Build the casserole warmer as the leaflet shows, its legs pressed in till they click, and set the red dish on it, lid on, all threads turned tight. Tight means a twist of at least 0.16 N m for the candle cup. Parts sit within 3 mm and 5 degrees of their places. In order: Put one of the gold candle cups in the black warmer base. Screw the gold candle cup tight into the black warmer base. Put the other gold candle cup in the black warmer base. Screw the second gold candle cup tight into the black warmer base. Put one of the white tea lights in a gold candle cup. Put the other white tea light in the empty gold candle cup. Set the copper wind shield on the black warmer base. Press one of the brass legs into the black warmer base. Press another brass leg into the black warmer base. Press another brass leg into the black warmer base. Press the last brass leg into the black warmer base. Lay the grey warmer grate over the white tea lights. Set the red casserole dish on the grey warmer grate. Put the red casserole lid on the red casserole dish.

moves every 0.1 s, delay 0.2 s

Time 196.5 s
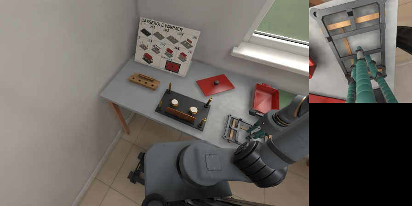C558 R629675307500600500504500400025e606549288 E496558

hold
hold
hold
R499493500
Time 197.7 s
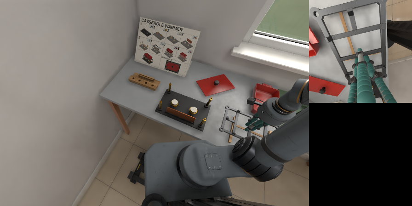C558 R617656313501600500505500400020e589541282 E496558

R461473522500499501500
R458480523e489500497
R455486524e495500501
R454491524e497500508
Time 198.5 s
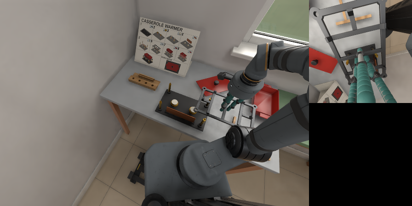C558 R579640333501600499506499400020e574539282 E496558

R453504525500499501500
R454506524
R456507523
R462506520501499500500
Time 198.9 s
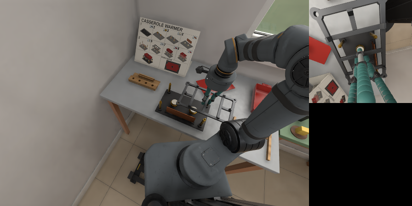C558 R559642344501600499506499400020e568539296 E496558

R470505516
R481504510501499501500
R490504505
R496502502
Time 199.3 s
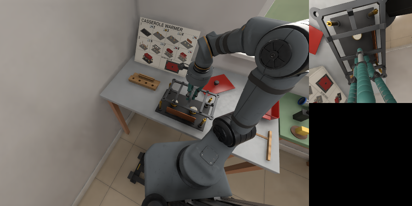C558 R544646351501600499507499400020e561540306 E496558

R499501500
hold
hold
hold
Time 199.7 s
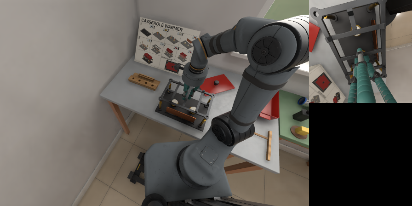C558 R542648352500600500508500400020e560540307 E496558

R501499500
R501501500
R501503499
R501503499499501500500
R500503499
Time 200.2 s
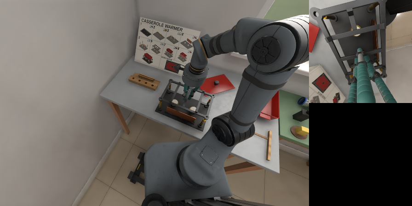C558 R542648352500600500508500400020e560541308 E496558

R500502500500500500500
R500502499
R500502499
R500502500
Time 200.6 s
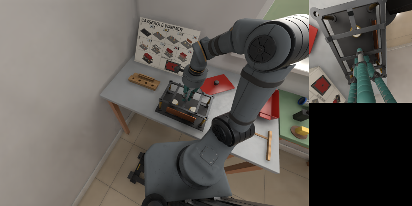C558 R542651352500600499507499400020e560541309 E496558

R500502500
R500502499
R500501500
R500500500
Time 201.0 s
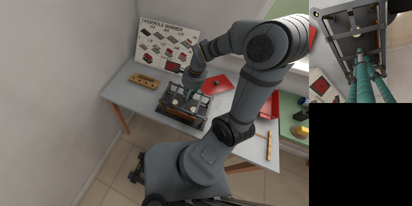C558 R542653352500600500507500400020e560541310 E496558

R500500500
R501500499
R501501499
R500501500
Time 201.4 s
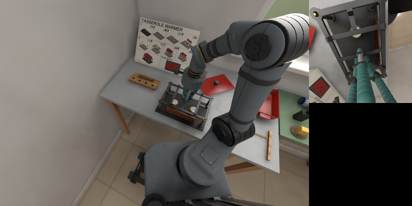C558 R542654352500600500507500400020e559542311 E496558

R500503500
R500498500
hold
hold
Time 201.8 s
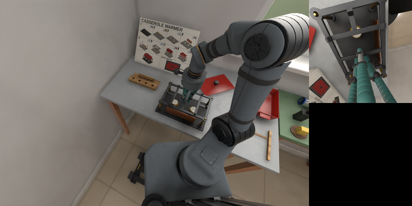C558 R542654353500600500507500400020e559542312 E496558

hold
hold
hold
R500500500500500500516
R501499500
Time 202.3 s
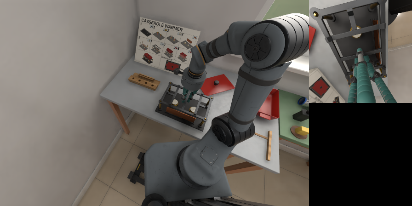C558 R542654352500600500507500400020e559542311 E496558

hold
hold
hold
hold
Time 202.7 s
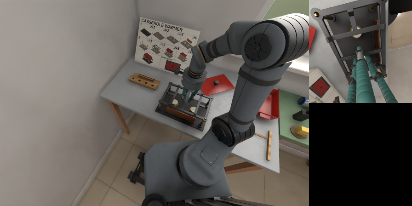C558 R542654352500600500507500400036e559542311 E496558

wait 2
R499493500
R499485500
R500478499
R502474500499500500494
